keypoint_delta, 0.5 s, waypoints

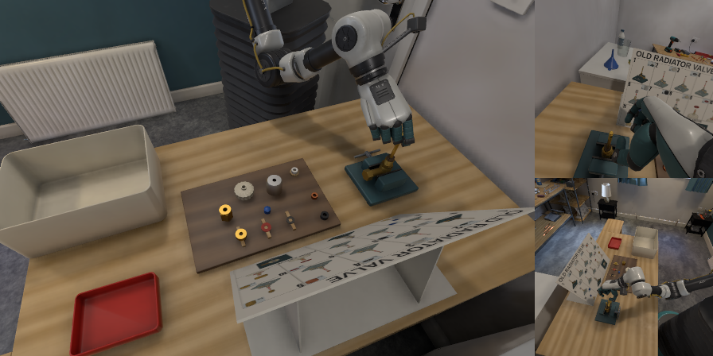R 274 409 430, 42 91 3, 14 -4 -99, 16, tips 18 25 106, 17 68 107, 7 44 74, -10 40 66, -21 39 59. Base. Camera 584, -1 79 61, 100 1 0

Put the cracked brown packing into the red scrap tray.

R520572507499500502501500512i500500500m500500499r500500499l500500500 B500500500
